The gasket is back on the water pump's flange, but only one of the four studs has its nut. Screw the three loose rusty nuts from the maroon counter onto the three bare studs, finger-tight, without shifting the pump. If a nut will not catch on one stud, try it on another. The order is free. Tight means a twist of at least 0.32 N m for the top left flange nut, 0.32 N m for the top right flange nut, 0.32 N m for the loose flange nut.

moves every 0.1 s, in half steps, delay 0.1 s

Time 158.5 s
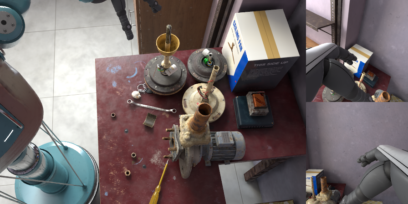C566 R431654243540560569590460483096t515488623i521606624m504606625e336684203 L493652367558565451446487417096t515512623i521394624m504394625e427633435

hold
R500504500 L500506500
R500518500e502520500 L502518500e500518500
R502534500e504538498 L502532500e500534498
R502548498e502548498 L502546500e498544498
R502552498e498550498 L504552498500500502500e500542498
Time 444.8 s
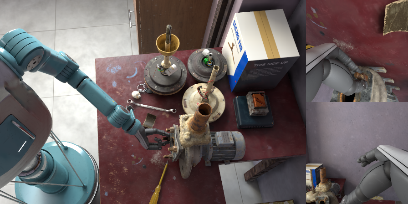C566 R431677243540560569590460483096t515488623i521606624m504606625e337707201 L513800339599515506506431572005t515468624i516440625m506456573e415751394

L502500500504500500500m500500497
L502500500524504501500i508540475m500500497
L502500498547506503500t507458477m500500497e521502489
L502500498557508503500m500500497
L502500498559508503500
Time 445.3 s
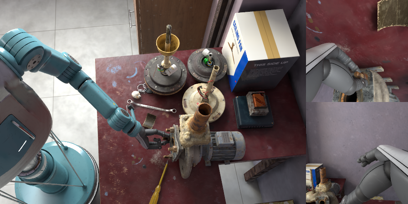C566 R431677243540560569590460483096t515488623i521606624m504606625e337708201 L513800339599515506510414550004t519467624i516441625m506456569e419751393

L502502500559508503500t502458477m500500497
L502502500561508503500
L502504500561508503500t497459477m500500497e526506465
L502504502559508503500t494460478m500500497
L500504504559508503500
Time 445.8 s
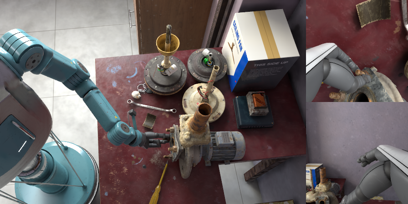C566 R431677243540560569590460483096t515488623i521606624m504606625e337708201 L513800338599515505515401498001t528464623i516441625m506456565e427752385

L501504506557508503500t489462478i509540474m500499498
L501504506536504502500
L501502508516500500500t485463479
hold
Lt483463479
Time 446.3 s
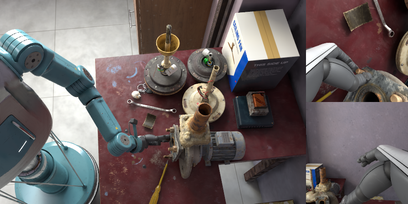C566 R431677243540560569590460483096t515488623i521606624m504606625e337708201 L513800337599515505516405471000t531463623i516441625m506455563e430752380

hold
L501500510510500499500t482463478i509541473
L501500510516500500500
L501500510
L501500510508498499500t481463478i508541472
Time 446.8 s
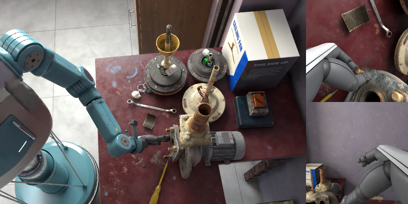C566 R431677243540560569590460483096t515488623i521606624m504606625e338708201 L513800337599515505516407466000t531463622i516441625m506455563e431752379

hold
hold
L501500512508500499500
L501500512514500498500
L501498512512500499500
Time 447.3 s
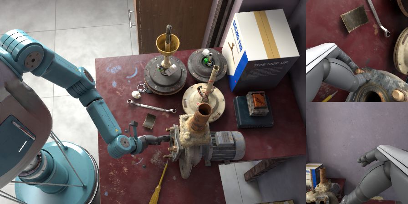C566 R431677243540560569590460483096t515488623i521606624m504606625e337708201 L513800337599515505516409462000t531463622i516441625m506455563e431752378

L501498512
hold
hold
L501498512506498499500t480466480i508540474
L501498512510498499500t479467482i507538476
Lt479469483i507537477
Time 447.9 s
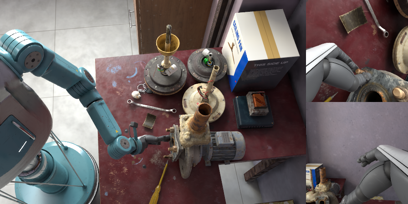C566 R431677243540560569590460483096t515488623i521606624m504606625e337708201 L513800337599516504516410460000t531463622i516441625m506455563e432752378

Lt478469484i507536478
L501498512t478470484i507536479
Lt478470485
Lt477471485i506534480
L501498512510500499500t478472486i506533481
L501498510514500498500t478473487i506532483
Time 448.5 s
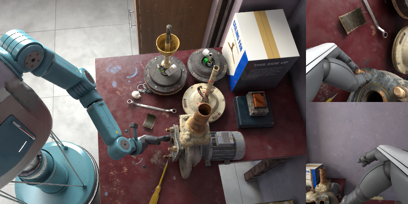C566 R431677243540560569590460483096t515488623i521606624m504606625e337708201 L513800338599515505516411458000t530463623i516441625m506455563e432752377

L501498510512500499500t478474487
Lt478474488i506531484
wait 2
Lt490487496i503516494
Lt500499500i500501500
Lt500501500i500499500
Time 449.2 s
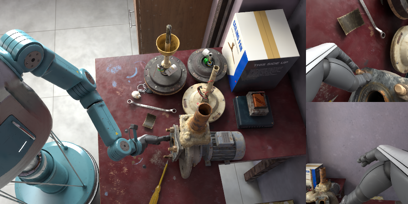C566 R431677243540560569590460483096t515488623i521606624m504606625e337708201 L513801338599515505516413454002t531465623i516440625m506455563e432752377

Lt500501500i500499500
Lt499502499i500499499
Lt499502499i500499499
Lt494510501i500493500m500502503
Lt489511502i500489500m500502505
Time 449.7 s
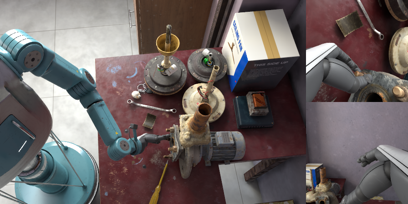C566 R431677243540560569590460483096t515488623i521606624m504606625e337708201 L513800339599515505516413452008t530468623i515436625m506456563e432752377

Lt488509502i500488500m500501507
Lt490505501i500490500m500500506
Li500499500m500499506
Lt495502500i500503501
L498500500t495502500
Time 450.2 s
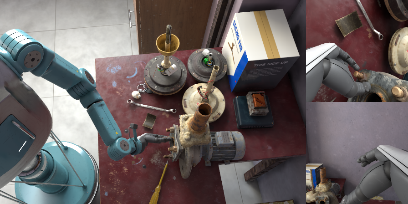C566 R431677243540560569590460483096t515488623i521606624m504606625e337708201 L513800339599514506515413452021t518476624i515426625m506456573e432752377

L492498501t494503500i500503500m500500501
L490498501m500500501
Lt500501500
L498500500
Lt502499500
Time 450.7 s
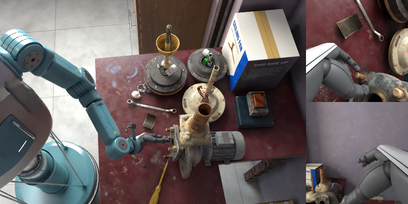C566 R431677243540560569590460483096t515488623i521606624m504606625e337708201 L512800339599515505515413452022t514479624i515428625m506456574e432752378

hold
L486498500
L462494499
L439488497495496505500t500505500i500494500
L427480495487492512500t500511500i500489500
L431476494480490517500t500513500i500487500
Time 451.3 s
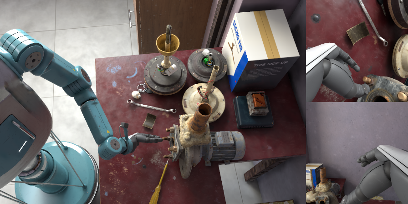C566 R431677243540560569590460483096t515488623i521606624m504606625e337708201 L500797339598519507520412457028t515482625i515423625m506456574e425754381

L447474496476488519500e463504512
L459474497474486519500
L466472498474486521500
L468470498472486521500
L468466498472486521500
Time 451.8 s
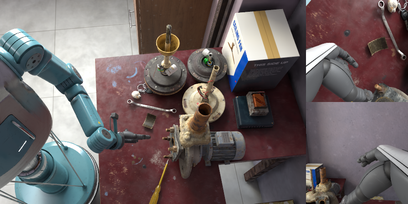C566 R431677243540560569590460483096t515488623i521606624m504606625e337708201 L488791338591540511541410483041t515491625i515415625m506456574e418754384

L468464498474486521500
L468462498474486521500
L470460498474486521500
L472456499472486521500
L470454500472486521500e497502494
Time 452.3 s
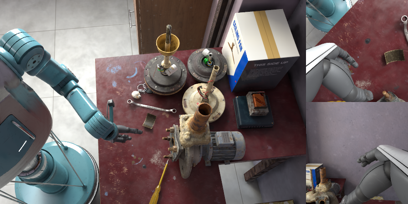C566 R431677243540560569590460483096t515488623i521606624m504606625e337708201 L479781337580560510559420511041t515492625i515415625m506456574e414755382

L470452500474486521500e508498501
L476456499478488519500e512498499
L482466500482490514500e517498506
L488480499489494509500e520496518
L496490500495498505500e516494514
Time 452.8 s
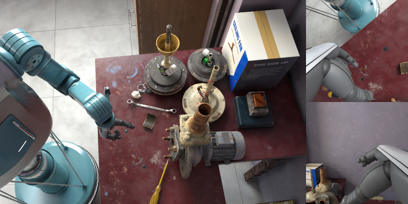C566 R431677243540560569590460483096t515488623i521606624m504606625e337708201 L472771337569572504568433531041t515492625i515415625m506456574e417755384

L500498500
L500500500500500500500
hold
hold
hold
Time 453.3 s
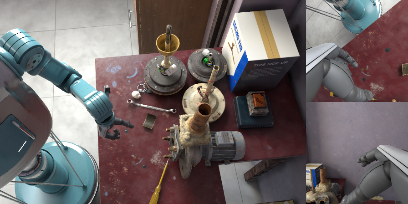C566 R431677243540560569590460483096t515488623i521606624m504606625e337708201 L472771337569573504568434532041t515492625i515415625m506456574e418754384

hold
hold
hold
hold
hold
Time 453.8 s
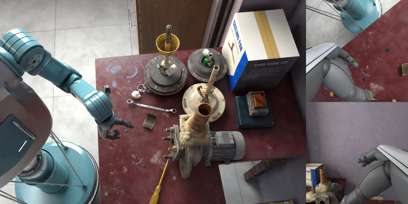C566 R431677243540560569590460483096t515488623i521606624m504606625e337707201 L472771337569573504568434532041t515492625i515415625m506456574e418754384

hold
hold
hold
hold
hold
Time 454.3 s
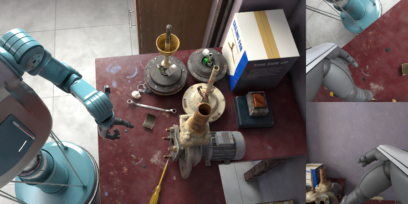C566 R431677243540560569590460483096t515488623i521606624m504606625e337707201 L472771337569573504568434532041t515492625i515415625m506456574e418754384

done
